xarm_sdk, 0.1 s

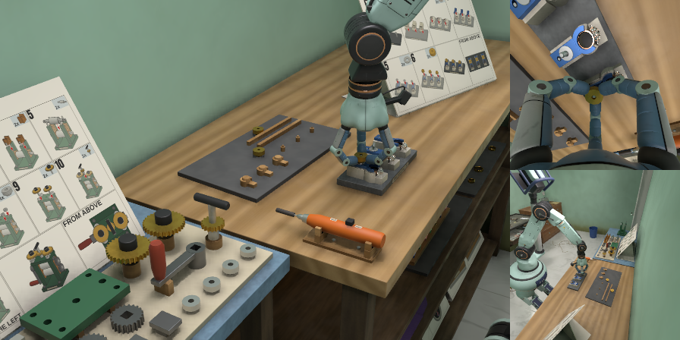R 389 110 47, 2 -12 -99, -45 89 -11, 19, tips 0 -17 132, 14 7 131, -17 11 131. Base. Camera -14 1125 584, 48 -75 -46, -85 -53 -2
arm.set_servo_cartesian([388.9, 110.2, 46.6, -173.4, -1.8, -153.4])
arm.set_gripper_position(114)
arm.move_thumb(0.0, -17.5, 131.8)
arm.move_index(13.6, 6.8, 131.0)
arm.move_middle(-17.0, 10.5, 131.3)
base.move(0.0, 0.0, 0.0)

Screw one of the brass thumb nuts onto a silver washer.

arm.set_servo_cartesian([390.7, 110.0, 47.7, -173.3, 1.5, -180.0])
arm.set_gripper_position(27)
arm.move_thumb(0.0, -6.6, 124.3)
arm.move_index(0.1, 0.0, 120.9)
arm.move_middle(-3.8, -1.4, 121.2)
base.move(0.1, 0.0, 0.0)
